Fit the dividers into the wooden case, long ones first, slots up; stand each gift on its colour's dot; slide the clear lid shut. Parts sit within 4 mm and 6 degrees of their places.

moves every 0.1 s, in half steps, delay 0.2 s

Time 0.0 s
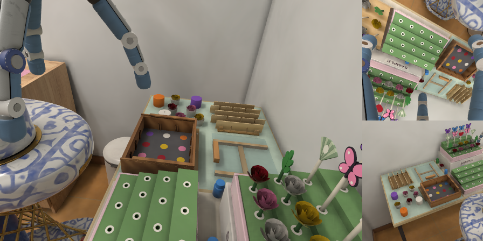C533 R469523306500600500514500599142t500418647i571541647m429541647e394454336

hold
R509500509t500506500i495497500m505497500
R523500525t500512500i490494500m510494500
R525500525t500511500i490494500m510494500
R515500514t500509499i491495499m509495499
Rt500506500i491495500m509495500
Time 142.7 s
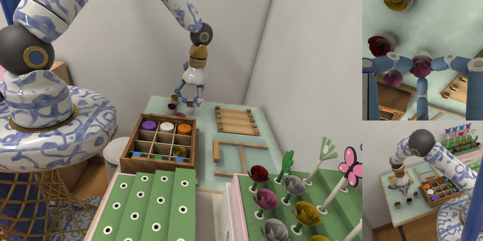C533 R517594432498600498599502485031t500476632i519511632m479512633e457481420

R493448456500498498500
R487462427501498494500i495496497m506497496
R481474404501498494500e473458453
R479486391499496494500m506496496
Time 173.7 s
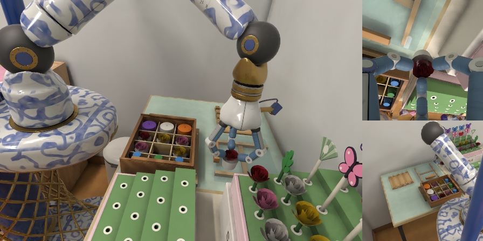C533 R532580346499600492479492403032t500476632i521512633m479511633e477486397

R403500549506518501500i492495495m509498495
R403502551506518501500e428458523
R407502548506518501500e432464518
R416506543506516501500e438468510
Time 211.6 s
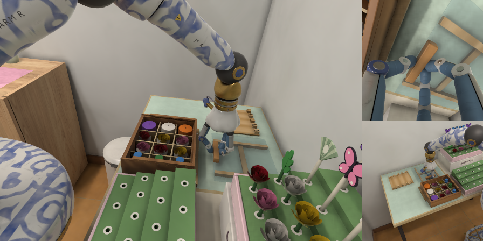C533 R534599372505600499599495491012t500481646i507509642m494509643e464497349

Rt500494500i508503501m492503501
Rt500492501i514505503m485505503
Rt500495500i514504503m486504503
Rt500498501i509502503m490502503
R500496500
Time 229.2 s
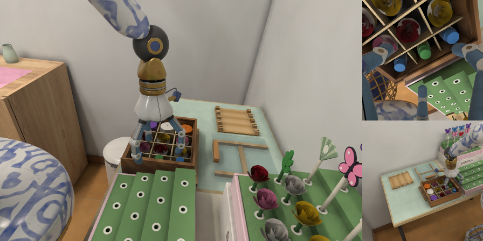C533 R489588356506599486541484410099t500442647i550529647m450528647e426472349

R500510500
R498506500
R496502499
R494500499
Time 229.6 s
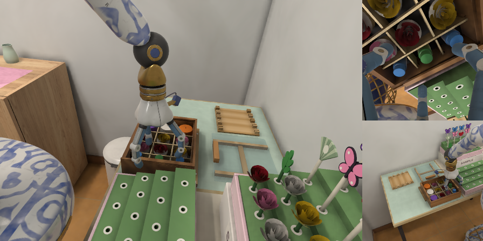C533 R489591356506599486541485410099t500442647i550529647m450528647e428474351

hold
hold
R498500500
hold
hold
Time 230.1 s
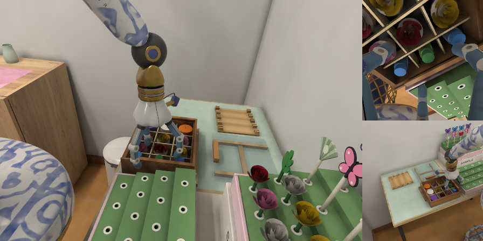C533 R488591356506599486541485410099t500442647i550529647m450528647e427473351

hold
R500482500
R502466500
R516470501
R530484501
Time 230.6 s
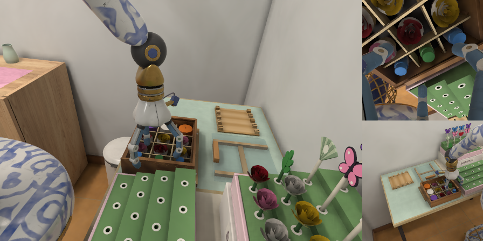C533 R488591356506599486541485410099t500442647i550529647m450528647e426473350

R534494501
R524498502
R512500502
R504500501
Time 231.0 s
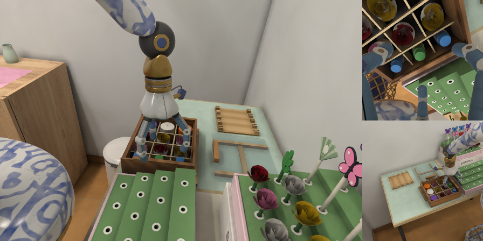C533 R492586356506599486541485410099t500442647i550529647m450528647e428472349

hold
hold
hold
R500510500
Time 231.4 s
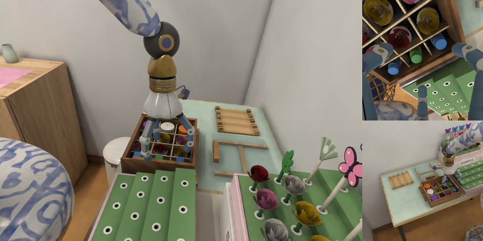C533 R494585356506599486541485410099t500442647i550529647m450528647e429473350

R502520500
R502522500
R500516498
R498512498
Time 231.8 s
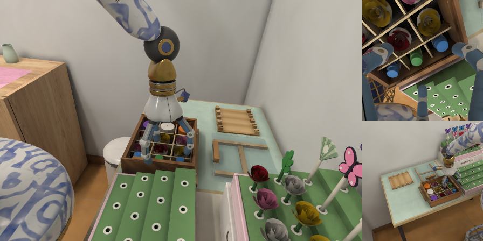C533 R495588356506599486541485410099t500442647i550529647m450528647e430474350

R500510500
R502506500
R502500498
R505498497
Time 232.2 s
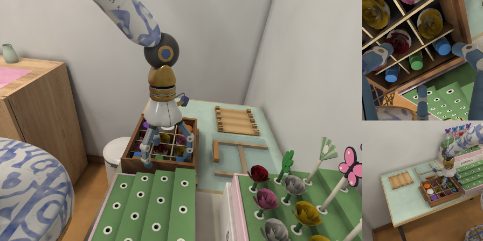C533 R494591356506599486541484410099t500442647i550529647m450528647e431475352

hold
hold
R500500500
hold
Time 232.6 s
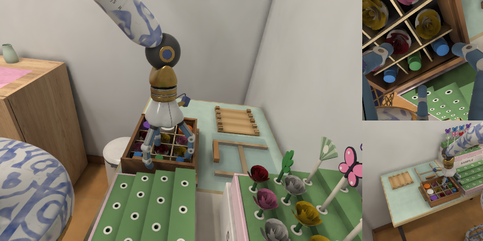C533 R495591356506599486541485410099t500442647i550529647m450528647e432476352

hold
R500482500
R499468504
R498470524
R499484546
R500494553
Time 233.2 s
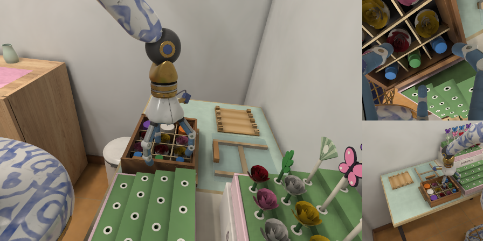C533 R495587356506599486541485410099t500442647i550529647m450528647e430474350

R499500542
R498500524
R498500510
hold
